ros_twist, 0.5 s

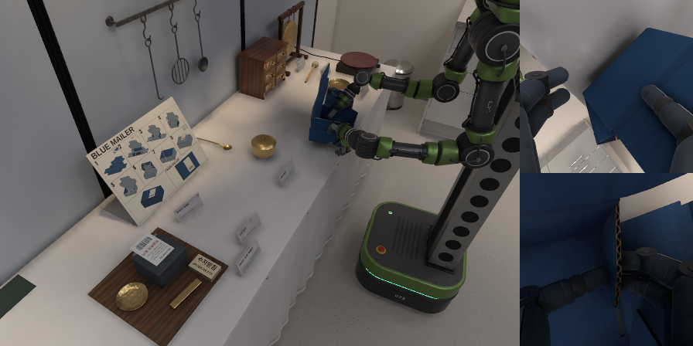R 568 -126 30, 49 -11 -87, -6 -99 9, 0, tips 0 -4 125, 12 11 129, -12 8 130. L 471 137 87, 40 -52 -75, 68 -39 63, 72, tips 0 44 145, 12 -45 147, -12 -44 147. Base. Camera 263 1372 1006, 30 -68 -67, -91 -41 1

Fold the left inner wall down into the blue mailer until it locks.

right_twist: {linear: {x: -0.001, y: 0.000, z: 0.001}, angular: {x: 0.00, y: 0.00, z: 0.00}}
right_gripper: {position: 0.000}
right_thumb: {thumb_x: 0.000, thumb_y: 0.003, thumb_z: -0.002}
right_index: {index_x: 0.000, index_y: 0.000, index_z: 0.000}
right_middle: {middle_x: 0.000, middle_y: 0.000, middle_z: 0.000}
left_twist: {linear: {x: 0.024, y: -0.045, z: -0.016}, angular: {x: -0.17, y: -0.37, z: 0.38}}
left_gripper: {position: 0.078}
left_thumb: {thumb_x: 0.000, thumb_y: 0.001, thumb_z: 0.002}
left_index: {index_x: 0.000, index_y: 0.000, index_z: 0.000}
left_middle: {middle_x: 0.000, middle_y: 0.000, middle_z: 0.000}
cmd_vel: {linear: {x: 0.000, y: 0.000}, angular: {z: 0.000}}
